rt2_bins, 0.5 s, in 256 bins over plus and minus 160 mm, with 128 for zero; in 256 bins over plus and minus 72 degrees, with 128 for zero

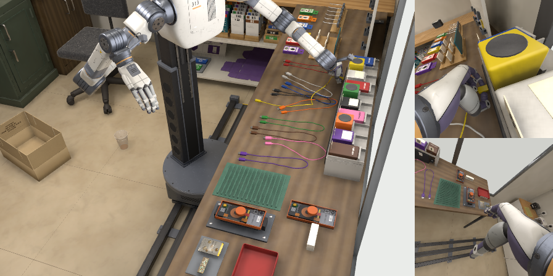R 360 -479 372, 0 0 -100, 100 0 0, 96, tips 15 -12 123, 21 106 124, 4 106 125, -13 107 122, -28 104 102. L 502 515 25, 27 22 -94, 53 -85 -4, 7, tips 16 -31 106, 18 -63 109, 6 -45 63, -10 -43 56, -22 -42 51. Base. Camera 1426 -1067 1237, -59 46 -66, 66 75 -6

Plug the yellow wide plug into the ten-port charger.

0 128 128 128 128 128 128 0 128 128 128 128 128 128 128 128 128 128 128 128 128 128 128 113 120 125 125 126 128 229 129 128 129 128 127 128 128 128 133 128 130 132 129 129 131 128 128 128
